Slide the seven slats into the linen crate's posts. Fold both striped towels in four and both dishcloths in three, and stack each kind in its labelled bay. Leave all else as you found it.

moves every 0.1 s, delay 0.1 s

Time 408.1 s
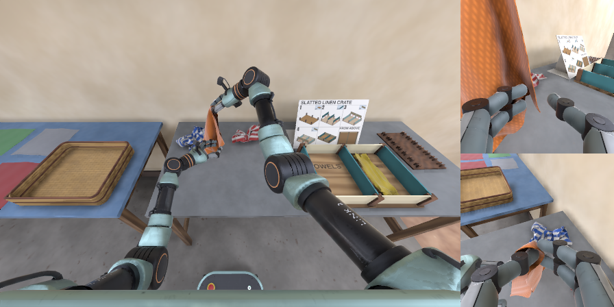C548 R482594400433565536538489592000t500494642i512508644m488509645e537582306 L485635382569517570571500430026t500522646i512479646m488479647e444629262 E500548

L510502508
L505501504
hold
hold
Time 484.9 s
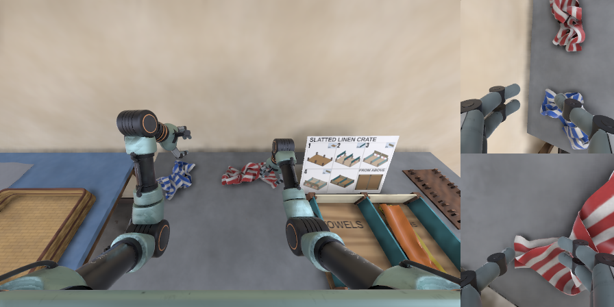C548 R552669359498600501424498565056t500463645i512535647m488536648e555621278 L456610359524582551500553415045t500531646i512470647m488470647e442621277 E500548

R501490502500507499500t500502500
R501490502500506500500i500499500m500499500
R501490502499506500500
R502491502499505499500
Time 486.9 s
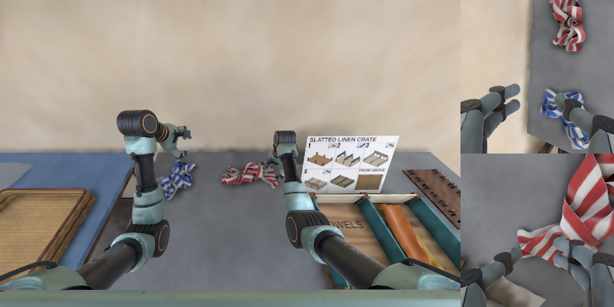C548 R553662361500600500441500581037t500473644i512528646m488527646e555618282 L456610359524582551500553415045t500531646i512470647m488470647e442621277 E500548

R504501499500508500500t500494502i500503501m500503501
R504501499500508500500m500507502
R503502499501508500500i500504501
R502502498501508500500
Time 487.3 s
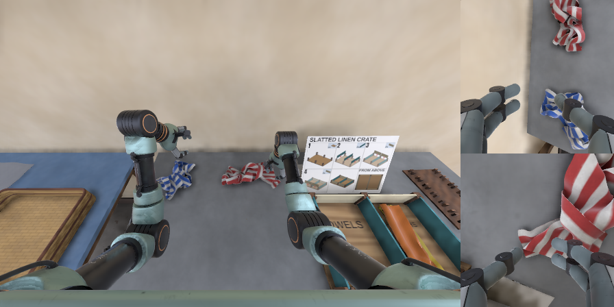C548 R555663361500600501449499586037t500473645i512526646m488526646e556618282 L456610359524582551500553415045t500531646i512470647m488470647e442621277 E500548

R502502498501507500500
R502502499501507500500
R502503499500508500500
R502503499500508501500
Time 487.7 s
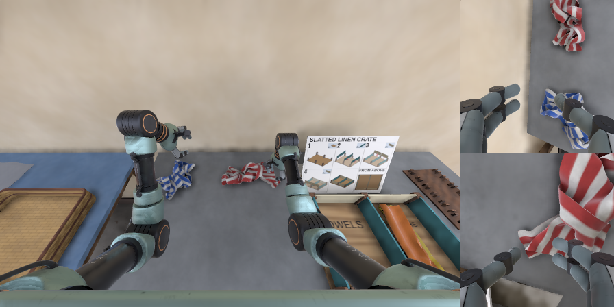C548 R556664360500600502460498592040t500471645i512528646m488528646e557619281 L456610359524582551500553415045t500531646i512470647m488470647e442621277 E500548

R502503499501508501500
R502504499501508500500
R502504499500507500500
R501505499500507500500
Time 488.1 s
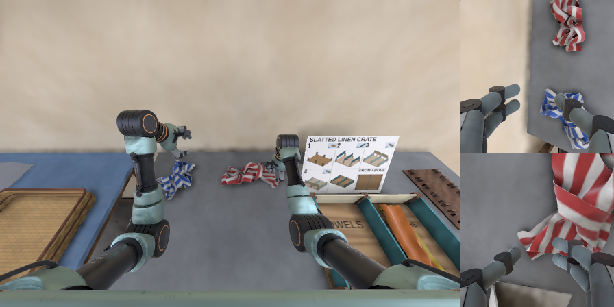C548 R557666360500600502471498596040t500471645i512528646m488528646e558620280 L456610359524582551500553415045t500531646i512470647m488470647e442621277 E500548

R501505499501508500500
R501506499501508500500
R502506499501508500500
R502506499501507500500
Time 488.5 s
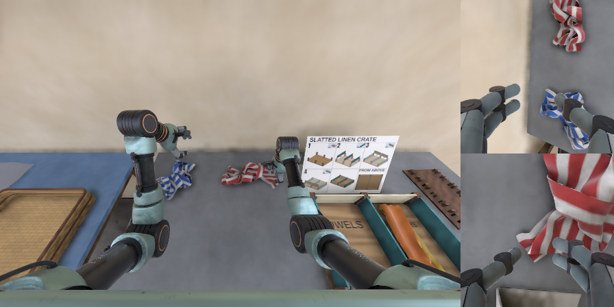C548 R557668360500600503482497598040t500471645i512528646m488528646e558620280 L456610359524582551500553415045t500531646i512470647m488470647e442621277 E500548

R501506499500507500500
R501507499500508500500
R500507499501508500500
R500507499501507500500
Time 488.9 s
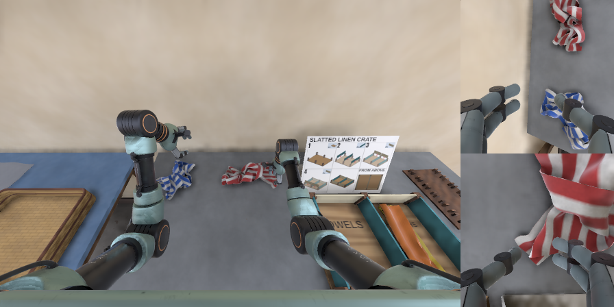C548 R558672360500600503493497600040t500471645i512528646m488528646e558620279 L456610359524582551500553415045t500531646i512470647m488470647e442621277 E500548

R500507499501507500500
R500509499501507500500
R500511499
R500513499
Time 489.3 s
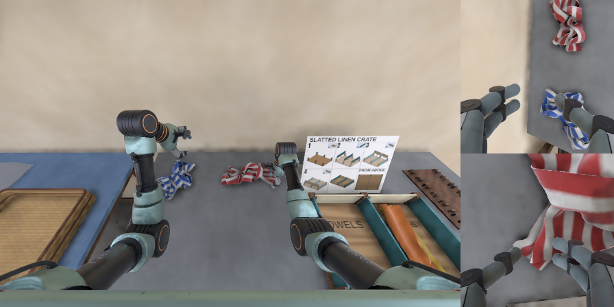C548 R558675360501600505503495600040t500471645i512528646m488528646e558621278 L456610359524582551500553415045t500531646i512470647m488470647e442621277 E500548

R500511499
R500508499
hold
hold
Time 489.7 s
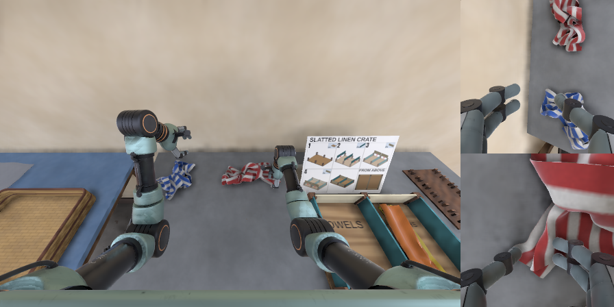C548 R558679360501600505503495600040t500471645i512528646m488528646e558621278 L456610359524582551500553415045t500531646i512470647m488470647e442621277 E500548

hold
Rt500503500i500496500m500496500
R500502498t500510500i500495500m500495500
hold
R500502498501500500500t500504500i500495500m500495500
R500502498t500503500i500495500m500495500
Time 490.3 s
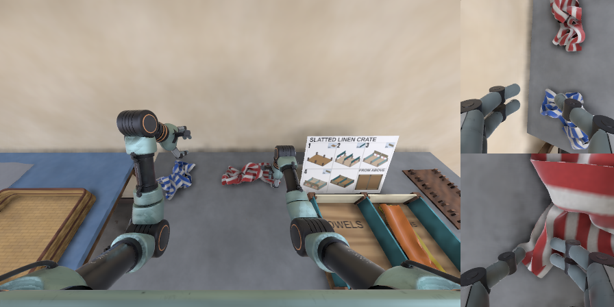C548 R558679360501600505503495600029t500478645i512524646m488524646e558621278 L456610359524582551500553415045t500531646i512470647m488470647e442621278 E500548

R500502497501500500500t500501501i500495500
Rt500505499i500496499m500496499
R500502498501500500500t500516494i500488496m500488496
R500502498502500501500t500523489i500482493m500482493
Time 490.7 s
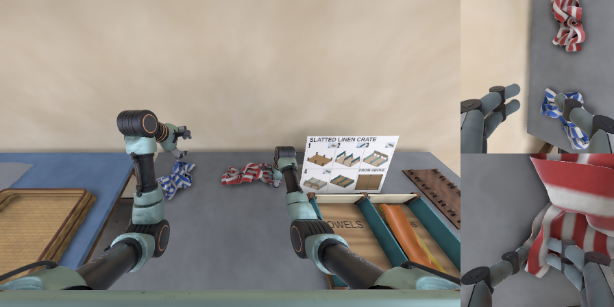C548 R558679360501600506503494600021t500481645i512519646m488519646e558622277 L456610359524582551500553415045t500531646i512470647m488470647e442621278 E500548

R500501498t500515494i500488496m500487496
R501500498501500500500t500505499i500494499m500496499
Rt500500502i500498501m500499501
Rt500498502i500500501m500501501
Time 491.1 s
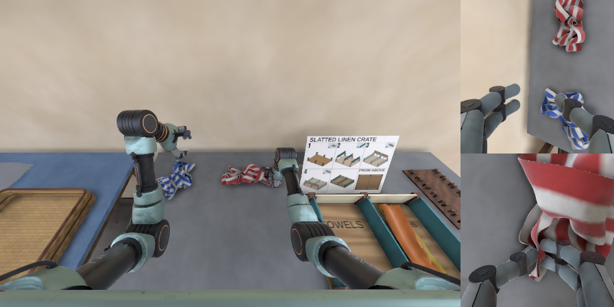C548 R558680359500600508503492600000t500493641i512511644m488510643e558623275 L456610359524582551500553415045t500531646i512470647m488470647e442621277 E500548

Rt500498502m500501501
Rt500498502i500501501
Rt500499501i500500501
Rt500508497i500493498m500494498
Rt500517491i500485494m500486495
Rt500523486i500481491m500481492
Ri500481491
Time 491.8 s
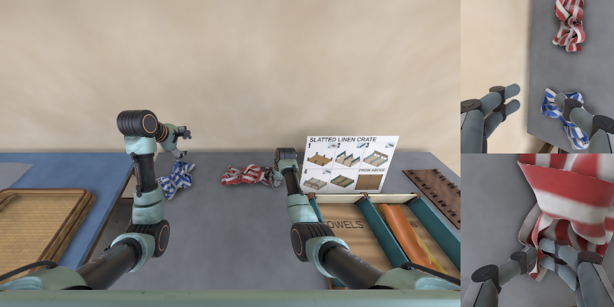C548 R558680359500600508503492600000t500493643i512510645m488509644e558623275 L456610359524582551500553415045t500531646i512470647m488470647e442621277 E500548

Rt500523486m500481491
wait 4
R500495499
R500487499
R500477499
R499469499
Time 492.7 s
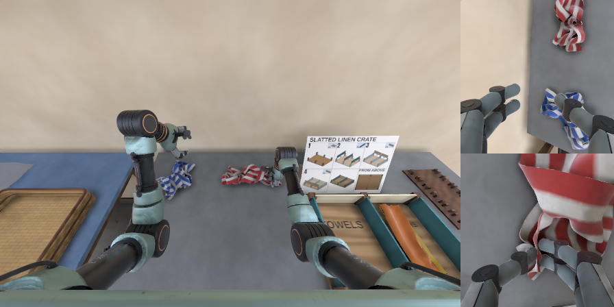C548 R558678359500600508503492600000t500493643i512510645m488509644e558623275 L456610359524582551500553415045t500531646i512470647m488470647e442621277 E500548

R499461500
R499456500
R499453501501499502500
R496456502503498505500
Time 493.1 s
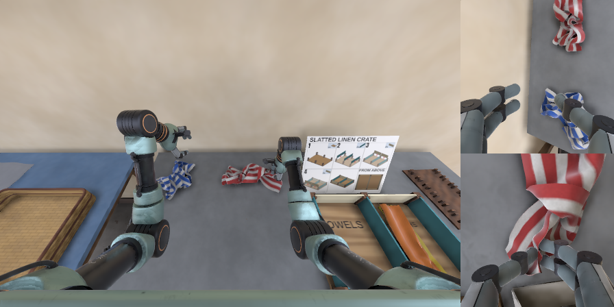C548 R557662359500600508503492600000t500493643i512510645m488509645e558622277 L456610359524582551500553415045t500531646i512470647m488470647e442621277 E500548

R492457505505498507500
R486458508505498508500
R481458512505498509500i500481491
R478459514506497509500
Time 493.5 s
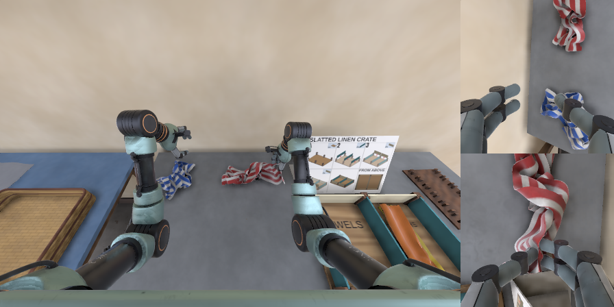C548 R554644362491599514502486599000t500493643i512510645m488509645e559619281 L456610359524582551500553415045t500531646i512470647m488470647e442621277 E500548

R477458514506497509500
R478459514506497508500
R479461513507497508500
R480462513508497508500
